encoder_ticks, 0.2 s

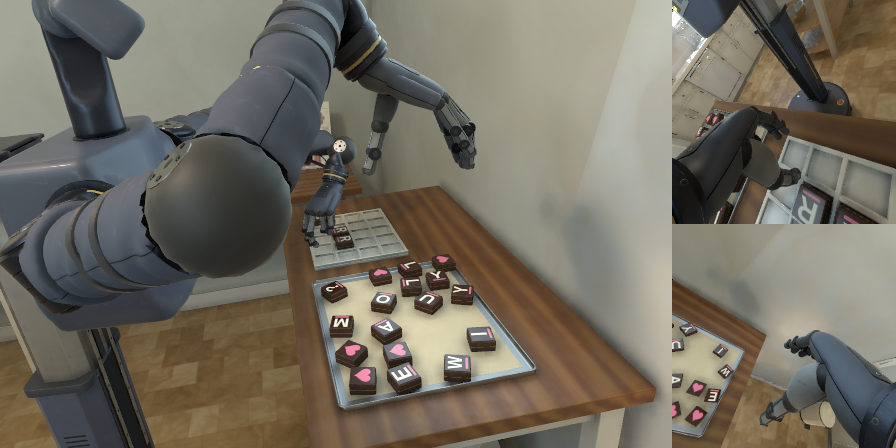R joints 116 42 -76 111 -96 99 -113, 489 -141 408, 0 0 -100, 100 0 0, 96, tips 15 -12 123, 21 106 124, 4 106 125, -13 107 122, -28 104 102. L joints 79 82 -96 102 120 -86 -112, 344 385 69, 0 1 -100, 61 79 1, 53, tips 15 -13 125, 24 -81 125, 7 -81 125, -10 -41 65, -22 -40 59. Torso joints 719. Camera 374 -742 601, 1 91 -41, 99 -5 -10
3362,2525,1181,3306,957,3170,764,96,15,-12,123,21,106,124,4,106,125,-13,107,122,-28,104,102,2947,2976,953,3213,3409,1067,772,53,15,-13,125,24,-81,125,7,-81,125,-10,-41,65,-22,-40,59,719

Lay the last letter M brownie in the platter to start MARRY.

3361,2526,1180,3307,956,3169,764,96,15,-12,123,21,106,124,4,106,125,-13,107,122,-28,104,102,2987,2877,909,3268,3395,1071,785,53,15,-13,124,24,-81,125,7,-81,125,-10,-41,66,-22,-40,58,719
